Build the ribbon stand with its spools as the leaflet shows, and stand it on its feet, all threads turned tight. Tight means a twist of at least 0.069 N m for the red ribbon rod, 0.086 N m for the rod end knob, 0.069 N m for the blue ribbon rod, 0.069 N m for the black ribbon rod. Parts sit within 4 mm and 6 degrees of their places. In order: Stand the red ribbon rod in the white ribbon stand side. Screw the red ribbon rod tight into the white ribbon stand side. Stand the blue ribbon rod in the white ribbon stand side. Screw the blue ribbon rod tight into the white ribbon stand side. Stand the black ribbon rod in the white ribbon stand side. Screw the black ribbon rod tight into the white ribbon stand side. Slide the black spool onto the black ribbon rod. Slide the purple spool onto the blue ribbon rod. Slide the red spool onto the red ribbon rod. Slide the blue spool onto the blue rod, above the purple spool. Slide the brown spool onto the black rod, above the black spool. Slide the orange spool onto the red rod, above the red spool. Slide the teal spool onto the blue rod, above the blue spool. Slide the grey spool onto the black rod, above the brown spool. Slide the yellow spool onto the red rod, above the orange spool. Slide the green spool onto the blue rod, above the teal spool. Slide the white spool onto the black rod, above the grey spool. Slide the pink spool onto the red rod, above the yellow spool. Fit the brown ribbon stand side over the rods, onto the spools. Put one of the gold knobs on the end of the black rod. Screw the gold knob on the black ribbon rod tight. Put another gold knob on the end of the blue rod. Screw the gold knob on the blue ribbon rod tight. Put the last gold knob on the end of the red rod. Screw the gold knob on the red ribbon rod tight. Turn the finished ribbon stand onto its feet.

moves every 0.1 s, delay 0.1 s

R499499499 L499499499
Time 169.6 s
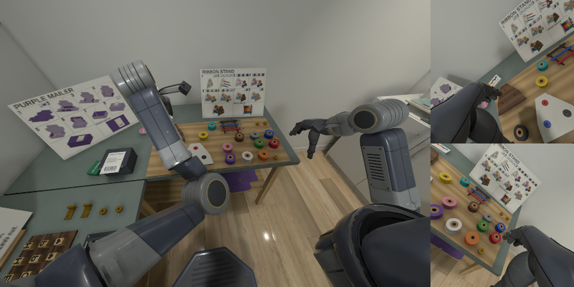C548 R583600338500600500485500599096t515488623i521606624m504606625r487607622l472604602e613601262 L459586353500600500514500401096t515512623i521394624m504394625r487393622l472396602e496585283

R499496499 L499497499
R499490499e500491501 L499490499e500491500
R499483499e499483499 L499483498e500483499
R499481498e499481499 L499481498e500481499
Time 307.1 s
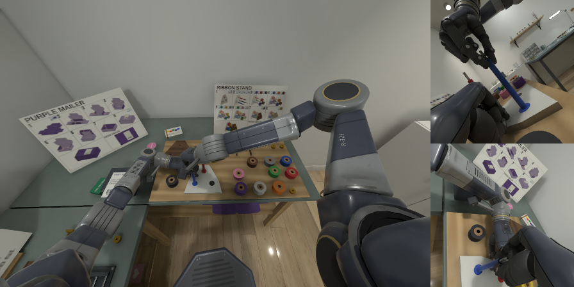C548 R478627327500600500429501570001t515535624i516557626m507545563r490542556l478542551e570547318 L480654338565576492425565510000t521456580i518453624m506456575r490460566l477462559e420615275

R500500500500553500500
R500500500500554500500e448514504
R500500499500555499500
R500500499500555499500e450515496 Li502510495
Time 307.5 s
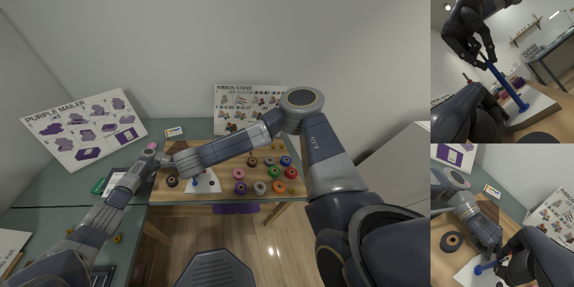C547 R478627328499600500488500599001t515535624i516556626m507545563r490542556l478542551e551553321 L480654338565576492425565510000t521456580i517453624m506456575r490460566l477462559e420615276

R500500499500555499500e453503492
R500500499499548499500e460490490
R500499499499527499500 Li501510496
Li501509496
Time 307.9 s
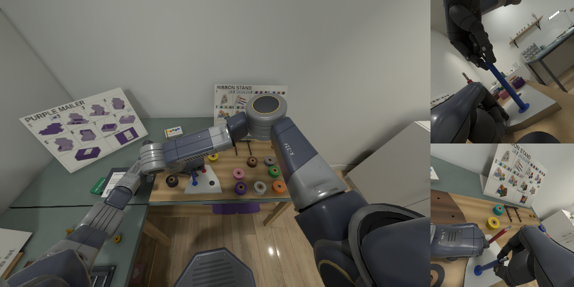C547 R479627328500600501570500571001t515535624i516556626m507545563r490542556l478542551e532554319 L480654338565576492425565510000t521456580i517453624m506456575r490460566l477462559e421615276

R500499499500501500500 Li501509496
Li500508496
hold
Rt502510497i502489496r500501500 Li501511495
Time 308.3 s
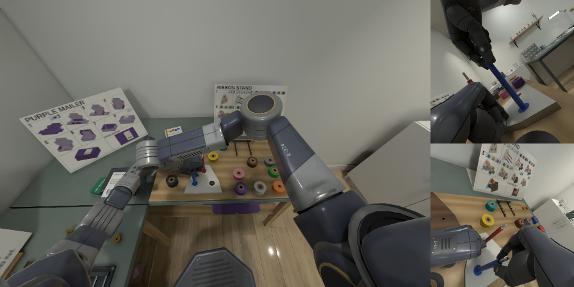C548 R479627327501600501576499565001t515535624i516556626m507545563r490542556l478542551e530554318 L479654338565576492425565510000t521456580i517451625m506456575r490460566l477462559e420615275

R500500500t500502499i500497499r500501500 Li499507497
R500500500500492501500t500499500i500501500r500499500 Li502512495
R500500500499472501500t500497500i500502500r500499500e515489503 L502510499i502513495
R501500500499455500500t500496500i500502499
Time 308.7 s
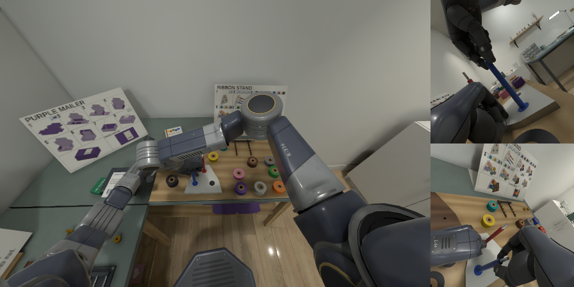C548 R479627327500600501572499569002t514534624i516558626m507545563r490542556l478542551e531553318 L479654338565576492425565510000t521456580i517449625m506456575r490460566l477462559e421615275

R502500500500448500500t500496500i499502499e538483505 L502511499
R501500500500446500500t500499500i499502500e543481503 Li502514495
R501500500500446500500i499503500m500500502r500500501l500499501 Li501512495
R501500500500446500500i500502500m500501504r500498503e551486497 Li502513495
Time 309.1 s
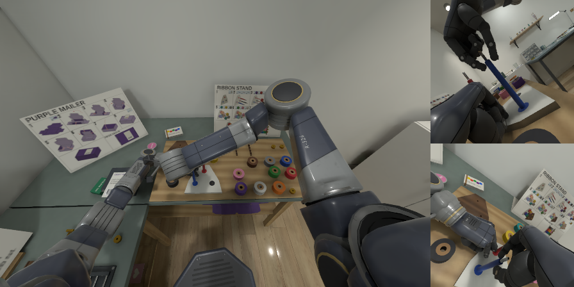C547 R478627327501600500506500600007t514531624i515561625m507545563r490542556l478542551e546546320 L479654338565576492425565510000t521456580i517450625m506456575r490460566l477462559e421615276

R502501501499446500500m500500505r500499506l501498505 Li503514494
R501500501499450500500t501499500m500497505r500499504l501499503e541487491
R501499501500462501500m499498505r500500503 Li503514494
R500499501500473501500m499499505r500500502l501498503e510484493
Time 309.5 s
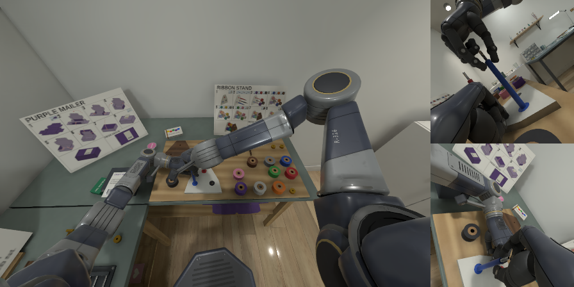C547 R478627327502600500432501573007t515531624i515563625m507544568r490540561l478540555e565540318 L479654338565576493425565510000t521456580i519451625m506456575r490460566l477462559e420615276

R500500501499478501500m499501504r500500502e501482494 Li501515494
R500500501499479501500m500500502r500500502 Li503515494
R501500502500479500500m500500502r500500502l500500501e509504499
R500500502500478500500m500500501r500500502l500501501e519528504
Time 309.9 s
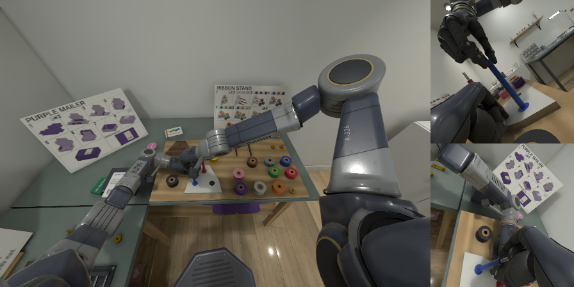C547 R479627327501600500410501543008t515530624i516563625m506543573r490540564l479538558e568534315 L479654338565576492425565510000t521456580i517451625m506456575r490460566l477462559e421615276

R500500501500478500500e525546506
R500500500500477500500r500500501l500501501e521553505
R500501500500477500500e515550502
R500501500500472500500e505554501 Le502501500
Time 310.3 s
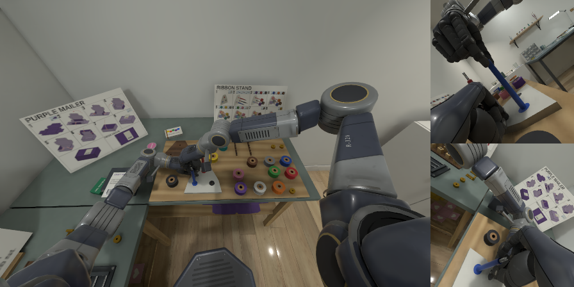C547 R478627328501600501401501511008t515530624i516563625m506543574r490540565l479539559e577551317 L479654338565576492425565510000t521456580i517453624m506456575r490460566l477462559e420615276

R500500500500463500500e492559501 Li503513495
R500500500500456500500
R500501500500451499500 L500511498i502512495
R500501500500447499500 Li503513495
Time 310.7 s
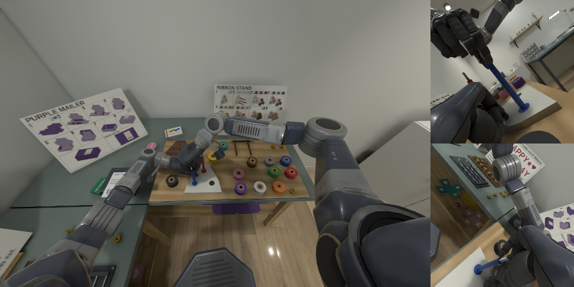C547 R478627327500600500409500460008t515530624i516563625m506543574r490540566l479539559e574572318 L479654338565576492425565510000t521456580i517453624m506456575r490460566l477462559e420615276

R499501500500446499500e445497508
R499500500500449499500e445487505 Li501511495
R500499500500468499500 Li502512495
R500499500501489500500
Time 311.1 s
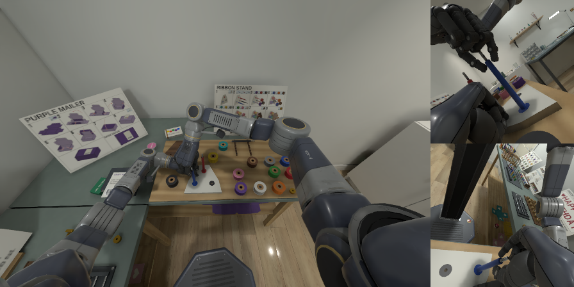C548 R478627327500600500456500410008t515530624i516563625m506543574r490540566l479539559e552572321 L480654338565576492425565510000t521456580i517452624m506456575r490460566l477462559e420615275

R501499501501498500500
R501499500
hold
hold
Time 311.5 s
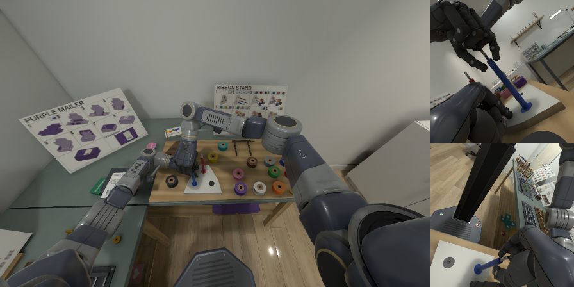C548 R478627327500600500474500403008t515530624i516563625m506543574r490540566l479539559e549571320 L479654338565576493425565509000t521456580i526454624m506456575r490460566l477462559e420615275

Li494510495
R500500499
R499500499
R499500499
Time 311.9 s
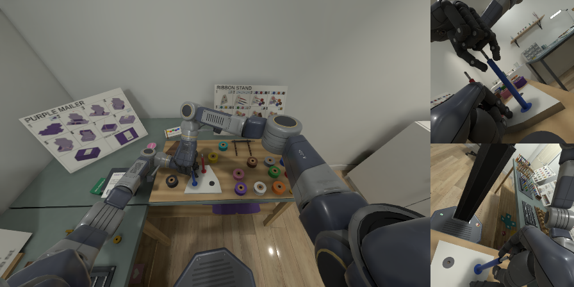C548 R478627327500600500474500403008t515530624i516563625m506543574r490540566l479539559e549571320 L480654338565576493425565509000t521456580i526453625m506456575r490460566l477462559e420615275

Li494512494
Li494513494
Li496514493
Rt500504500i500495500
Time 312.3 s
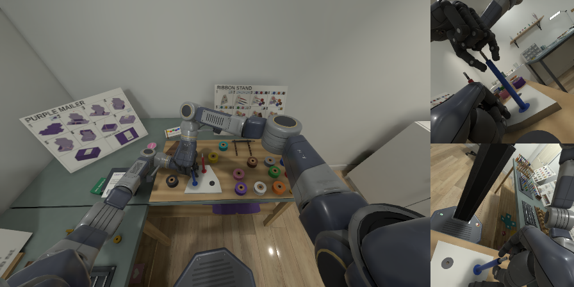C548 R478627327500600500474500404008t515530624i516563625m506543574r490540566l479539559e549571321 L479654338565576492425565509000t521456580i519451625m506456575r490460566l477462559e421615275

R501501501500501500500 Li503514494
hold
R501500500t500498500i501495500
R501500500500501500500i501495500 Li503514494
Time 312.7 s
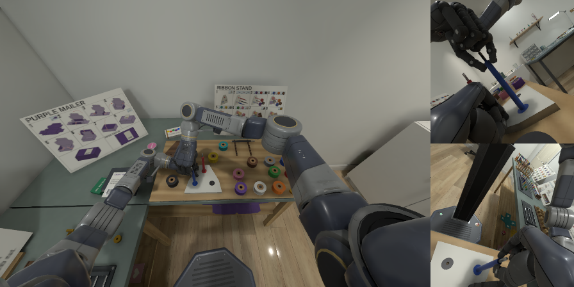C547 R478627327500600500473500404003t515533624i516559625m506543574r490540566l479539559e549571321 L479654338565576492425565510000t521456580i517452624m506456575r490460566l477462559e420615276

Ri501495500
R501500501500501500500t500504500i500496499
R501500501500501500500t501510498i501491496m500500498r500501498l500500499 Li503513494
R501501501500512500500t501515496i502486494m500500497r500500497l501500497e514499500
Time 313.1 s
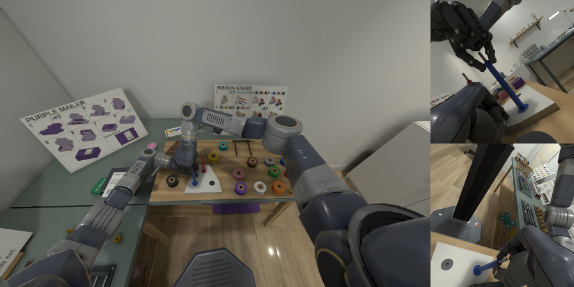C547 R478627327500600500472500404004t515531624i516556626m506543574r490540566l479539559e550571321 L480654338565576492425565510000t521456580i517453624m506456575r490460566l477462559e421615276

R501501501500533500500i503485494m500500497
R501500501500547500500t502514495i503485494m500500497r500500497l501501497e548504496 Li503514494
R501500501500553501500m500500497r500500497l501500498 Li503514494
R501500500500552501500t503514496m500500497l500500498e546495491 Li504515494
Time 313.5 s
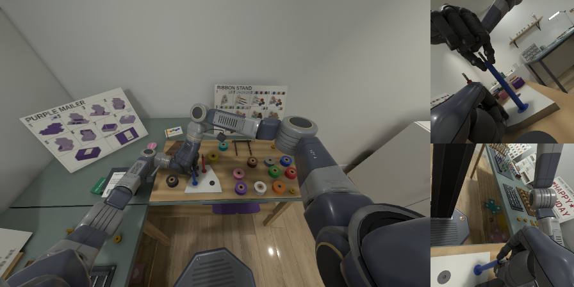C547 R478627327501600500435501424000t514534624i517555625m506543571r490540562l479539556e562572320 L480654338565576492425565510000t521456580i517452625m506456575r490460566l477462559e421615276

R501500500500547501500m500500497r500500497l500500498e535480493 Li503514494
R501500500500543500500 Li503513494
R501500500500537500500t505513496m500500497r500501497l500501498e515467496
R501500500500531501500 Li503513494
